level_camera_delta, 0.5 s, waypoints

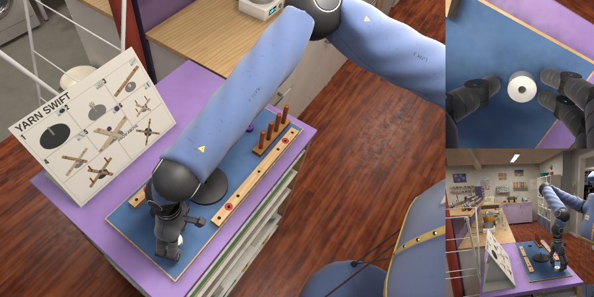R -123 872 326, 0 100 -1, -26 -1 -97, 48, tips 0 -36 177, 15 34 178, -15 34 178. Camera 908, 0 81 59, 100 0 0

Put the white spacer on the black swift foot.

R500499500500500500483t500509500i500491500m500491500
